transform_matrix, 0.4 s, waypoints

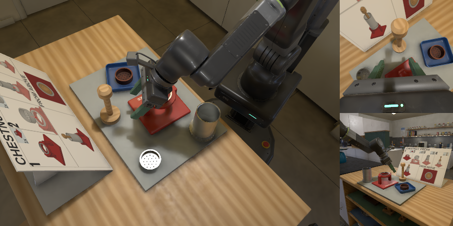R 552 -205 106, 36 -37 -86, -71 -70 0, 69. Camera 823 82 700, -44 -28 -85, -63 78 7
matrix: 0.600 -0.714 0.361 0.552 -0.610 -0.700 -0.371 -0.205 0.518 0.003 -0.855 0.106; gripper: 0.069

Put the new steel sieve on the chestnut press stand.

matrix: 0.713 -0.538 0.450 0.616 -0.456 -0.843 -0.286 -0.104 0.533 -0.001 -0.846 0.102
